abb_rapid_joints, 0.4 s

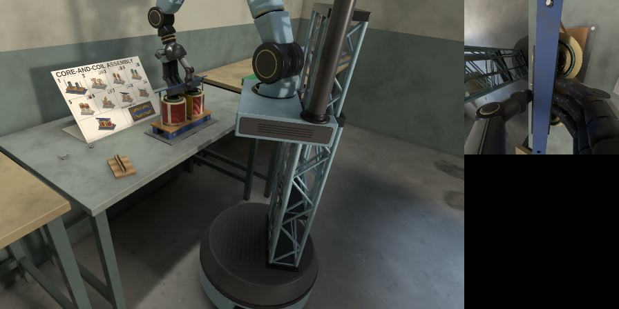R joints 40 26 16 121 -8 58 9, 444 -191 992, -37 18 -91, 81 -42 -41, 34, tips 0 -28 175, 30 30 178, 0 30 179, -30 30 179. Torso joints 533. Base. Camera 137 994 1394, 4 -85 -53, -99 -10 8
MoveAbsJ [40.1,26.1,16.3,121.4,-7.6,57.8,8.7], vmax, fine, tool0;
g_MoveTo 34.2;
Set_thumb [0.0,-27.7,175.0];
Set_index [30.3,30.1,178.4];
Set_middle [0.0,29.8,178.7];
Set_ring [-30.3,29.7,178.8];
Set_torso [533.4];
Set_base [0.0,0.0,0.0];

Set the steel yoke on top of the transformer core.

MoveAbsJ [40.5,20.7,16.4,127.4,-8.0,46.9,8.9], vmax, fine, tool0;
g_MoveTo 19.3;
Set_thumb [0.0,-9.5,167.9];
Set_index [30.3,15.4,174.1];
Set_middle [0.0,14.4,174.1];
Set_ring [-30.3,14.9,174.3];
